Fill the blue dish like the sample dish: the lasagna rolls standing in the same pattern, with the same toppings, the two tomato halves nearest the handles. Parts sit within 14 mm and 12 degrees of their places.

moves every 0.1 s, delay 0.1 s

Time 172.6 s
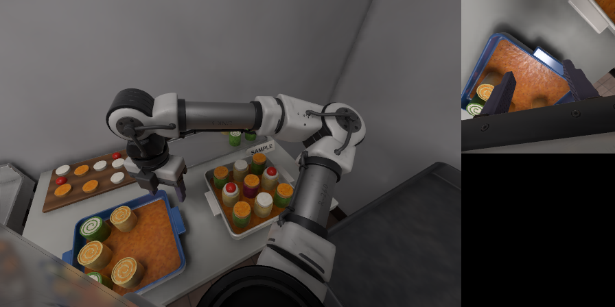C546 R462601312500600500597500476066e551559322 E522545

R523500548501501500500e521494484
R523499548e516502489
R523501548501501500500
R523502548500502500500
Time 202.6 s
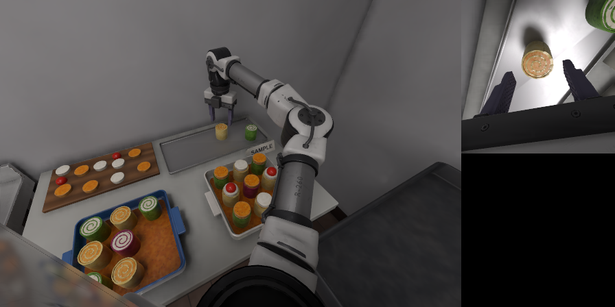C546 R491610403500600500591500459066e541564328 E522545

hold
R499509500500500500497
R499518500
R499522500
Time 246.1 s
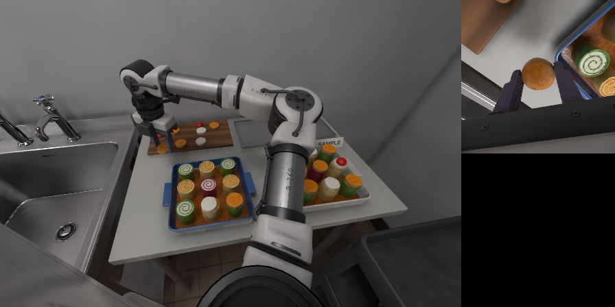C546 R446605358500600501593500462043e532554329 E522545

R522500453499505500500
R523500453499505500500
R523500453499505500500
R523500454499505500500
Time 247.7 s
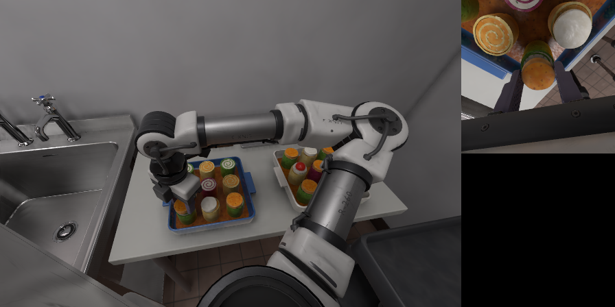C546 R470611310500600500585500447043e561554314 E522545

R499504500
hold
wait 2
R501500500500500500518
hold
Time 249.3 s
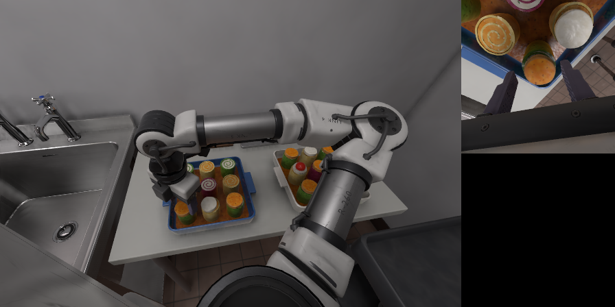C546 R470610310500600500585500447061e560554314 E522545

R487498548
R486502548
R488506540
R491508530
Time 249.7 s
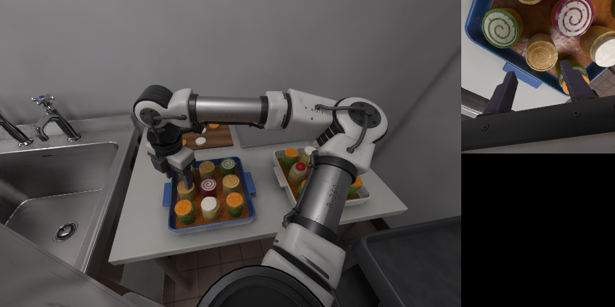C546 R464607329500600499585500447061e554555319 E522545

R495506517
hold
hold
R500500500
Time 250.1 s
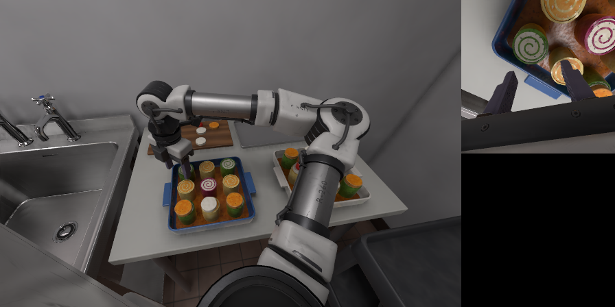C546 R461609337500600500585500447061e551556321 E522545

B502500501
B510497510
B524493526
B536490541
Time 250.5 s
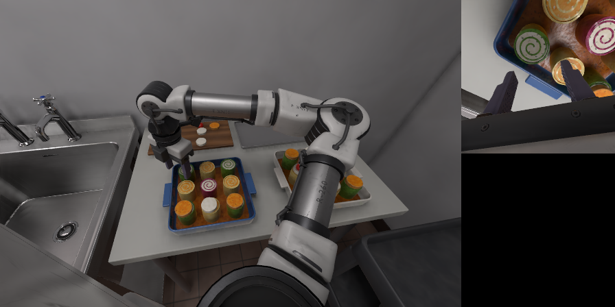C546 R461609338500600500585500447061e551557322 E522545

B539490544
B532492535
B517495518
hold
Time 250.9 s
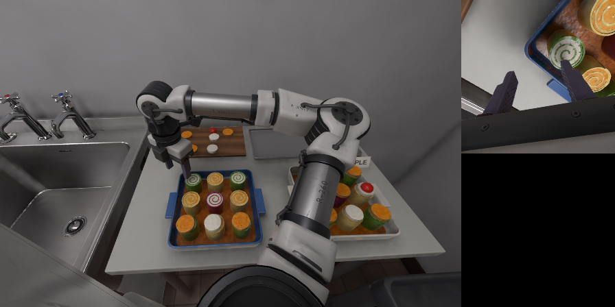C546 R461609337500600500585500447061e551556321 E522545

hold
hold
hold
hold
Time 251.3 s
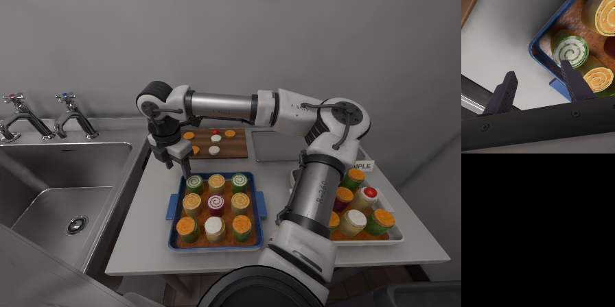C546 R461609337500600500585500447061e551556322 E522545

hold
R498492507500499500497
R495486517500497500500
R491487530500493500500
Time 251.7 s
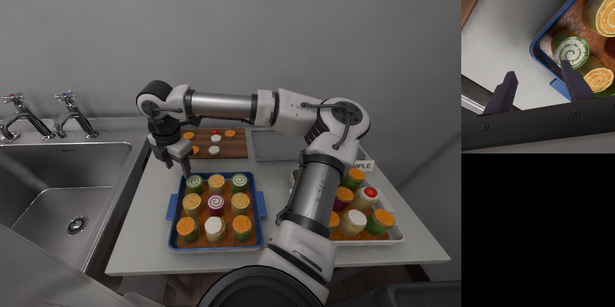C546 R461609338500600500585500447061e550556322 E522545

R487491540500490500500
R486495546501489500500
R486497548501488500500
R486499548501488500500
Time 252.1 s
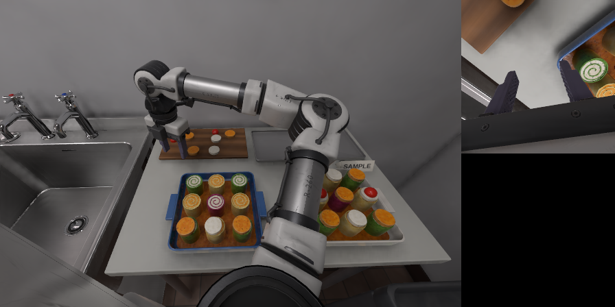C546 R456603354500600500591500459058e542557326 E522545

R485501548501489500500
R485503547500489500500
R485504547500488500500
R486507547501488500500
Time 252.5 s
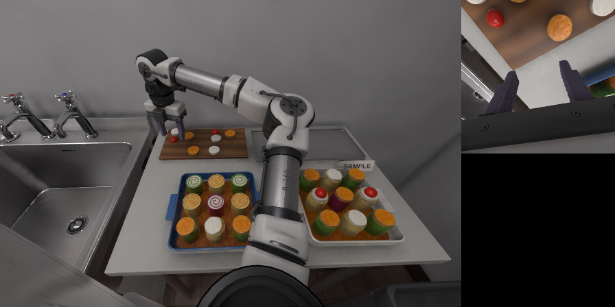C546 R451603372500600500596500473058e528559331 E522545

R486511546501489500500
R487519543501489500500
R488526538501489500500
R492529526501490500500
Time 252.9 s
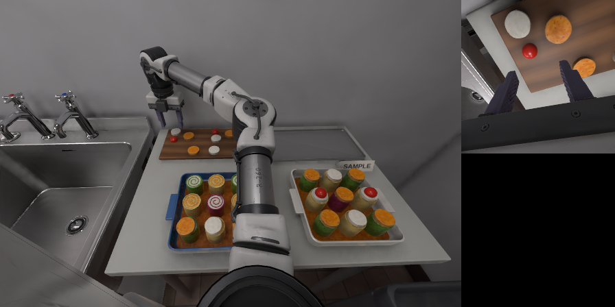C546 R444608394500600499600500492058e511564335 E522545

R495528514501492500500
R498517506
R500506502501499500500
hold
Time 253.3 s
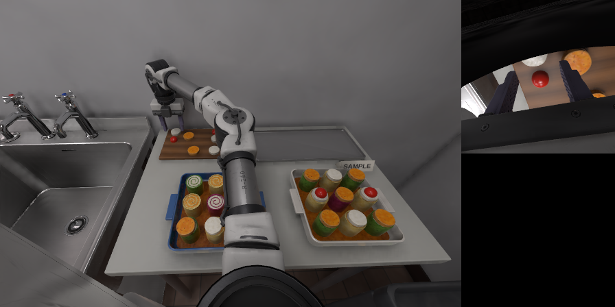C546 R441618401500600499600500503058e503569335 E522545

hold
hold
hold
R499503507500500500497
R498507514
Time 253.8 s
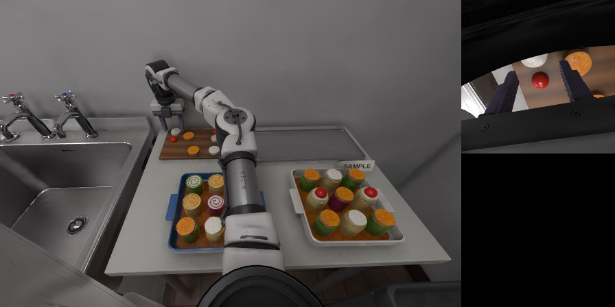C546 R441618401500600500600500503058e503569336 E522545

R497513511
R498516505
R500514501501500500497
R500509500
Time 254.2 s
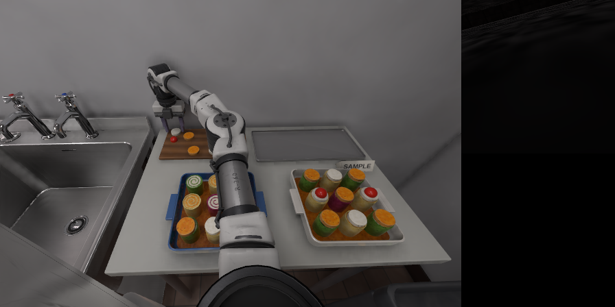C546 R441623405500600499600500503055e498572335 E522545

R500505500500500500497
hold
R500500500500500500497
hold
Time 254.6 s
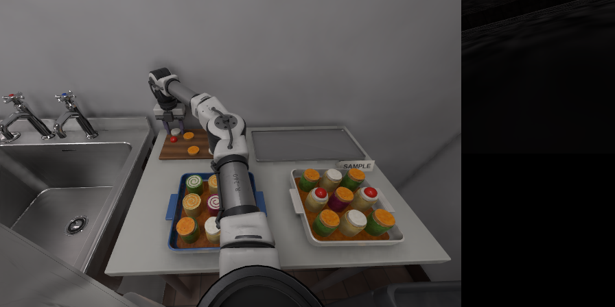C546 R441625405500600500600500503049e498573336 E522545

R500500500500500500497
hold
R500500500500500500497
hold
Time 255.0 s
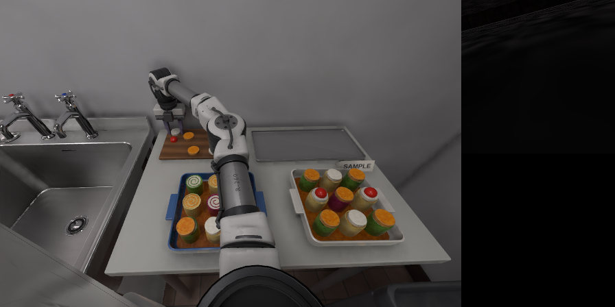C546 R441625405500600500600500503043e498573336 E522545

R500501500500500500497
hold
hold
R501489500
R502477498500501500500
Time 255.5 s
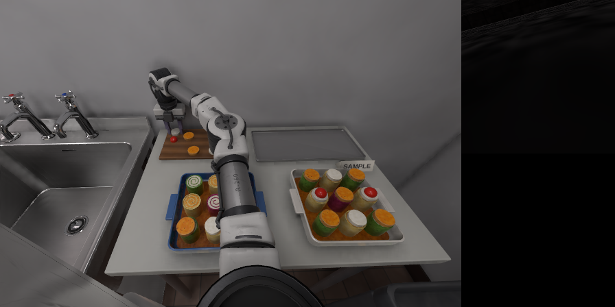C546 R441625405500600500600500503040e498573336 E522545

R504465488500504500500
R507461477500507500500
R512466465500509500500
R516476456500510500500
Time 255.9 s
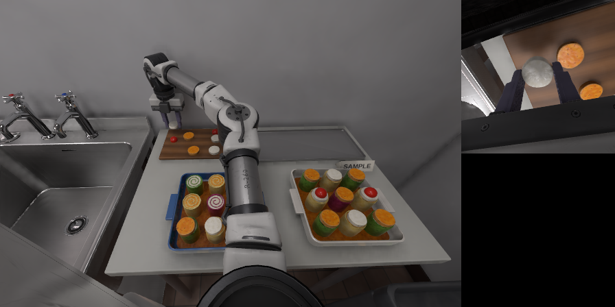C546 R443611399500600501600500496039e505566335 E522545

R518485450499510500500
R518491447499510500500
R519496446499510500500
R519498446499510501500
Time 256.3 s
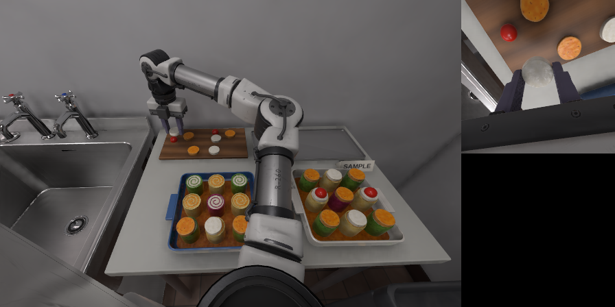C546 R450605380500600501599500483039e526561332 E522545

R518499446499510501500
R518500447499510500500
R518500446499510500500
R518500446499510500500
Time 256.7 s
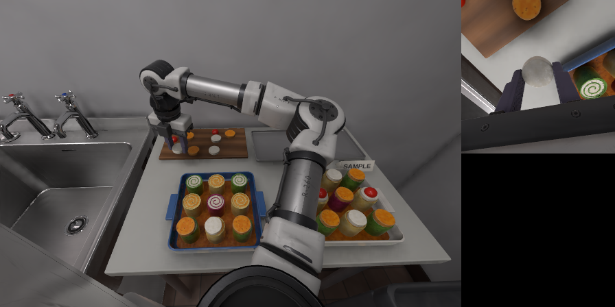C546 R459605355500600501594500467039e543558326 E522545

R518499446499509500500
R518500447499509500500
R519501447499510500500
R518502448499510500500
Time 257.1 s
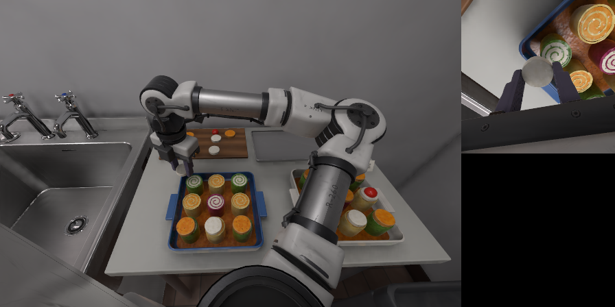C546 R467605332500600501589500454039e555555318 E522545

R515505456499508500500
R511507466499506500500
R506505481499504500500
hold
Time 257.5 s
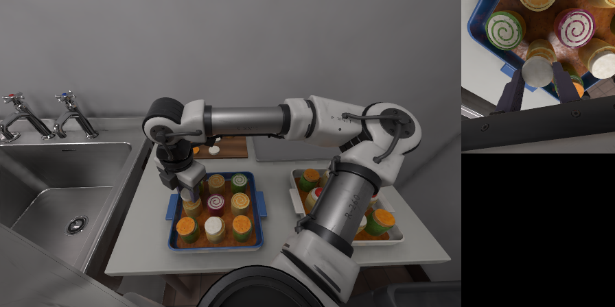C546 R473607315500600501583500445039e563553311 E522545

hold
hold
R500507499
R499514499
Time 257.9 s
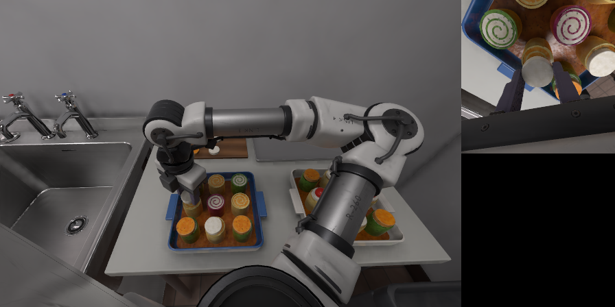C546 R473608314500600500583500444039e564553311 E522545

R499514500
R500509500
R500504500
hold
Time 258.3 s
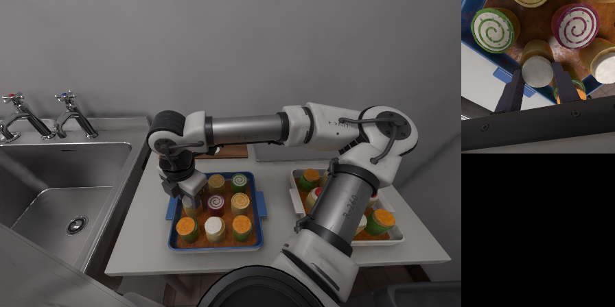C546 R473613314500600500583500444039e564555312 E522545

hold
R500500500
hold
hold
hold
R500500499
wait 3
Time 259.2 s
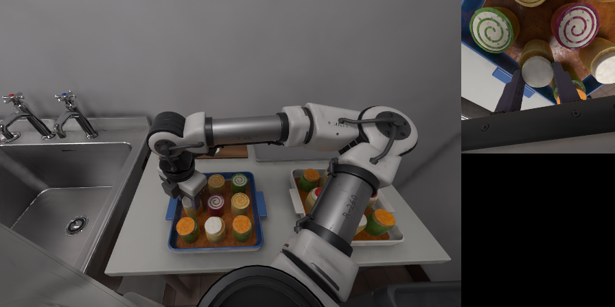C546 R473613314500600500583500444039e564555312 E522545

R500500500500500500518
hold
hold
hold
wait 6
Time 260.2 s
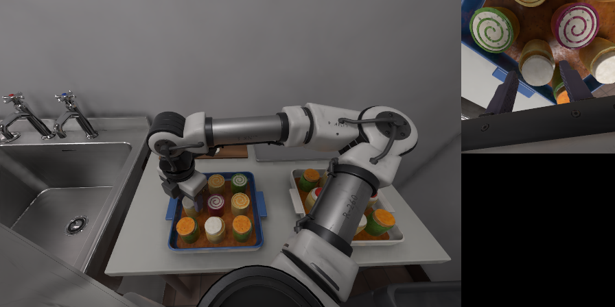C546 R473613314500600500583500444057e564555312 E522545

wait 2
R500487502500500500503
R499477507
R497480526
R494490545
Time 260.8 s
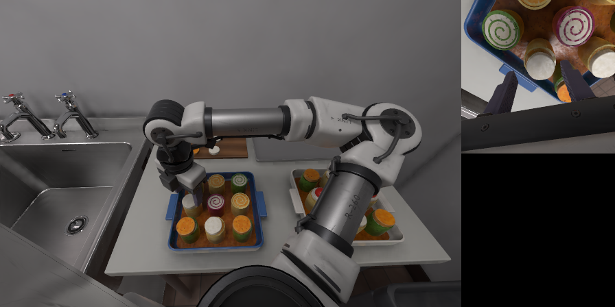C546 R473607316500600500583500444060e563553312 E522545

R493496556
R493499557
R493500556
R493502556
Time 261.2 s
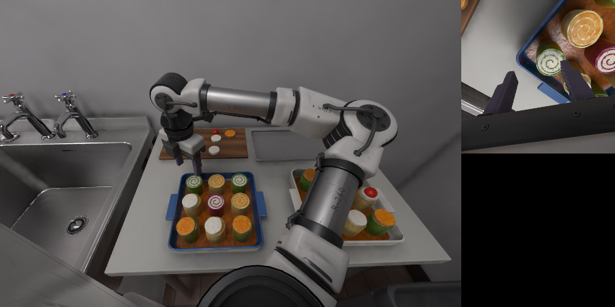C546 R470605337500600500583500444060e558555316 E522545

R493504557
R492508556
R492515554
R493522549
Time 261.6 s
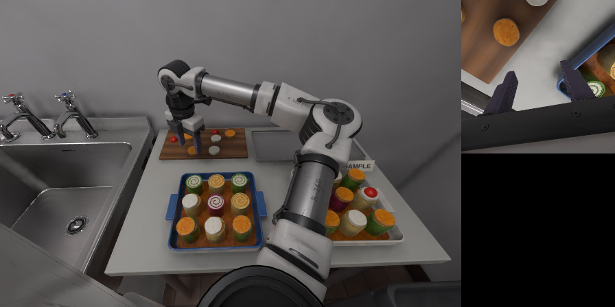C546 R466607363500600499583500444060e549558323 E522545

R496528535
R497529520
R498519508
hold
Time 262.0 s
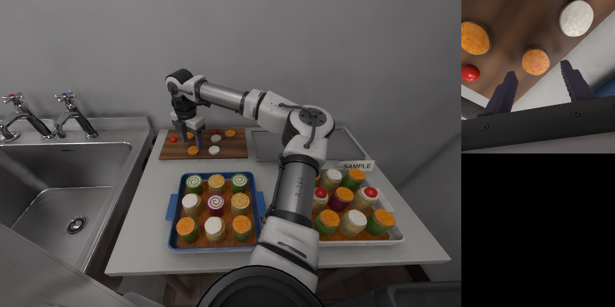C546 R465618376500600500583500444060e542564328 E522545

hold
hold
R501510501500500500497
R501519501
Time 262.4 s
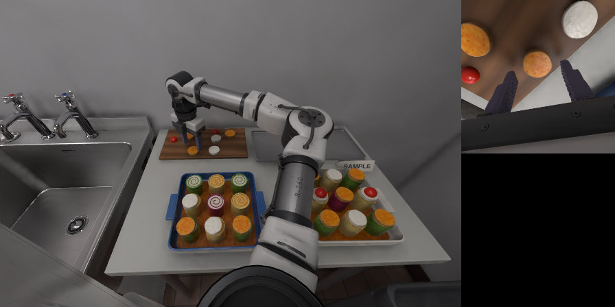C546 R464618377500600500583500444060e541565328 E522545

R500519501
R500512501
R500506500500500500497
hold
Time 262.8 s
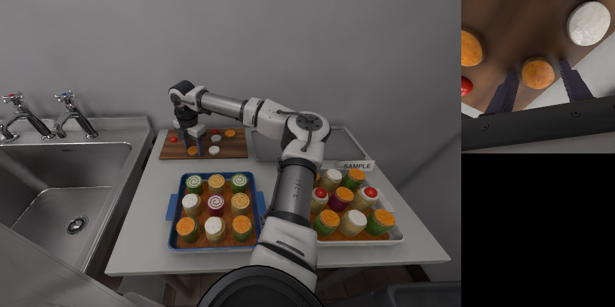C546 R465625377500600500583500444057e542568329 E522545

R500500500500500500497
hold
R500499500500500500497
hold
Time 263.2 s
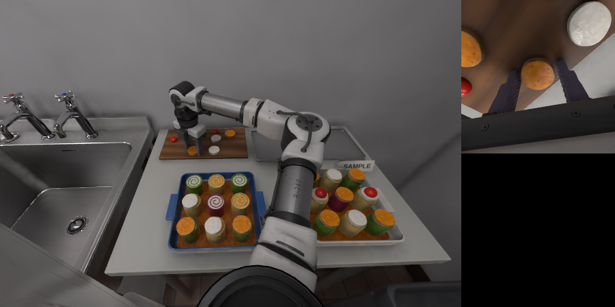C546 R465626377500600500583500444049e542568329 E522545

R500500500500500500497
hold
R500500500500500500497
R500500500
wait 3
R500490500500500500497
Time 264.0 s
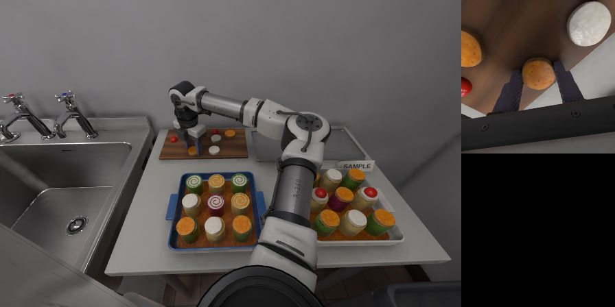C546 R465625377500600500583500444044e542568329 E522545

R501478498
R504467490
R508463481
R513467470
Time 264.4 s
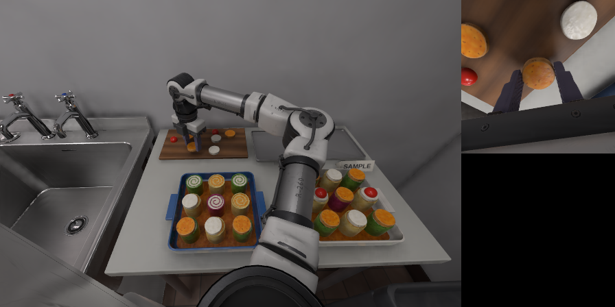C546 R465617375500600500583500444043e543564327 E522545

R517475461
R519484455
R519491452
R519496451
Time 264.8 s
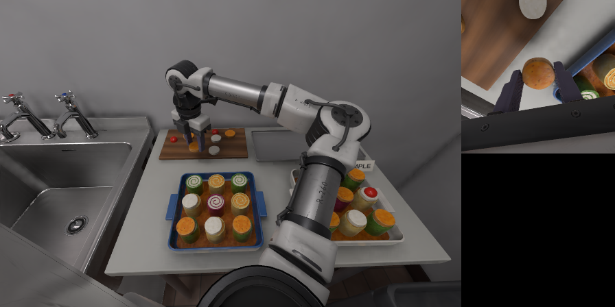C546 R471607362500600501583500444043e554557320 E522545

R520498452
R520499452
R520501451
R519502451
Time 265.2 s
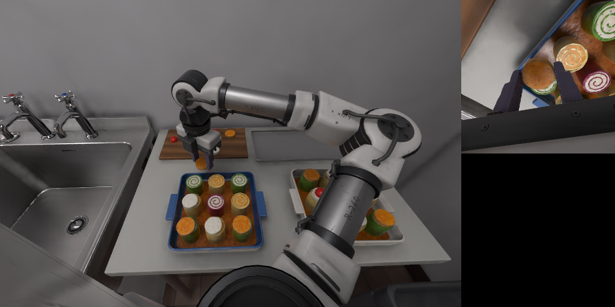C546 R481605339500600501583500444043e566556310 E522545

R519503453
R516505460
R512507469
R507505483
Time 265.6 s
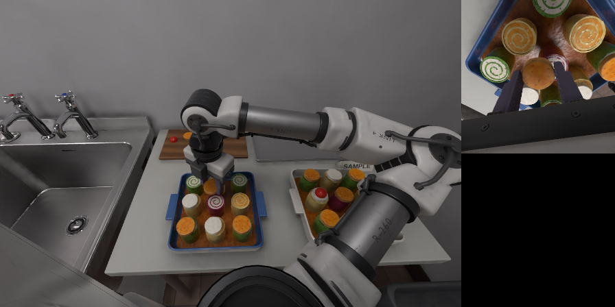C546 R489606320500600501583500444043e577556299 E522545

hold
hold
hold
R499508499
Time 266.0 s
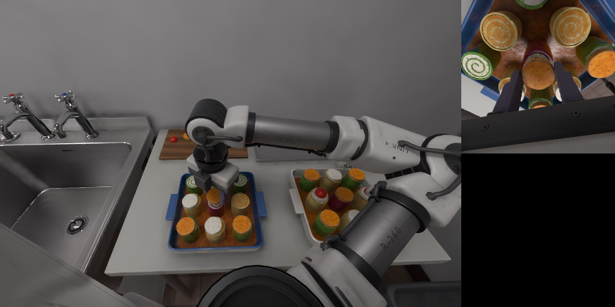C546 R491608315500600500583500444043e579557296 E522545

R499514499
R499513499
R499509499
hold
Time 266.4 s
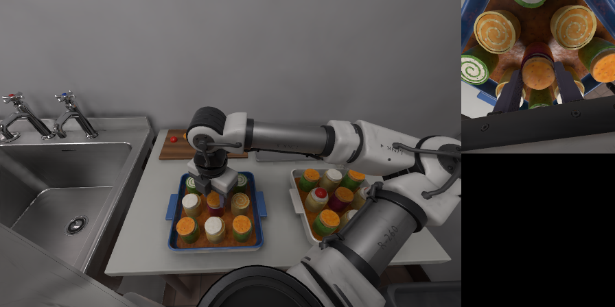C546 R490612315500600500583499444043e579559297 E522545

R500501500
hold
hold
R500500500500500501518
hold
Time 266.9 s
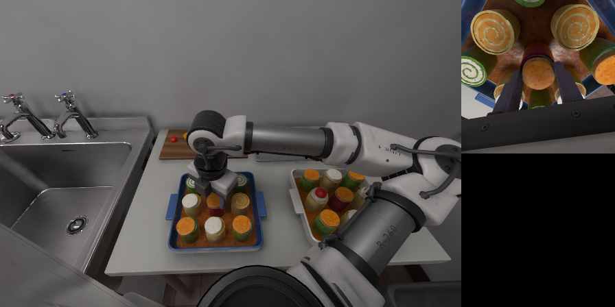C546 R490613315500600500583500444043e579560297 E522545

hold
hold
hold
hold
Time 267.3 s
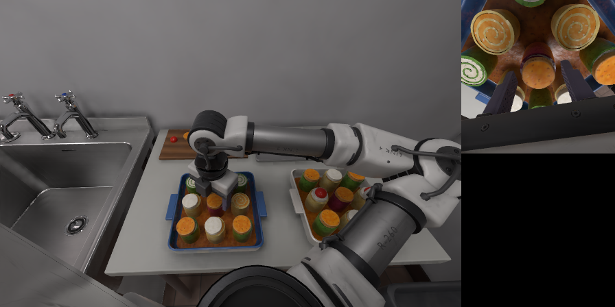C546 R490613315500600500583500444061e579560297 E522545

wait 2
R500489504500500500497
R499480510
R498484527
R497493544
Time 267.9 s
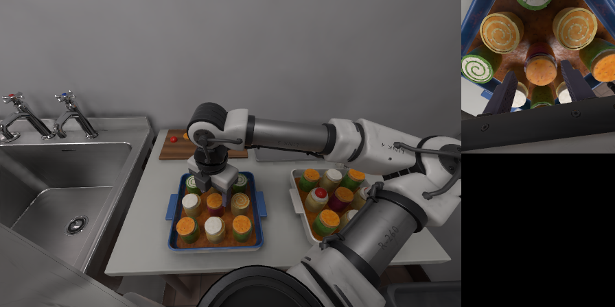C546 R490609317499600500583500444060e579558297 E522545

R496499553
R496501555
R496501554501500499500
R496502554
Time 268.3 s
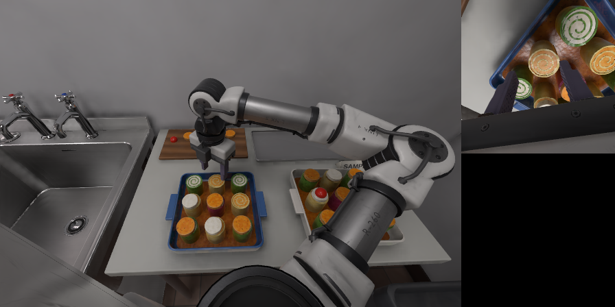C546 R488607338499600499583500444058e573559305 E522545

R495504554
R495506554
R496511553
R497518549
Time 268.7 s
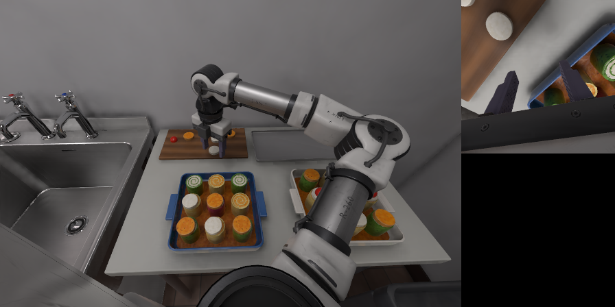C546 R486608361500600500583500444058e563560314 E522545

R497524536
R498525521
R499517509
R500506503
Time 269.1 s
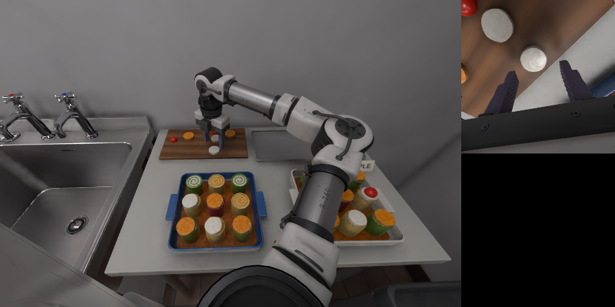C546 R485617376500600500583500444058e556566320 E522545

hold
R500500500500500500500
R500502500500500500497
R499510501
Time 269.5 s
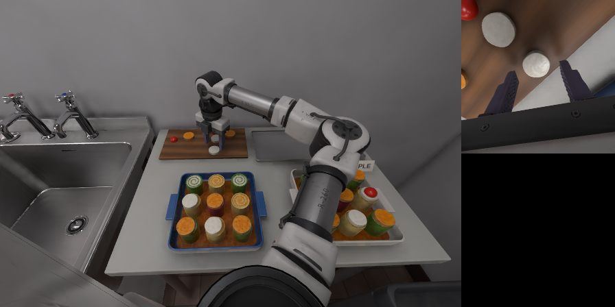C546 R485618377500600500583500444058e556566321 E522545

R499518501
R499518501
R499512501500500500497
R499505501
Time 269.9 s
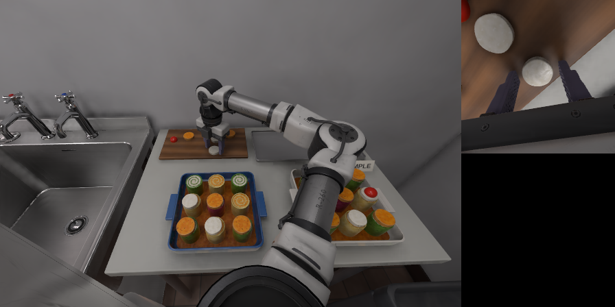C546 R485625378500600500583500444052e556569321 E522545

R499502500500500500497
hold
R500500500500500500497
hold
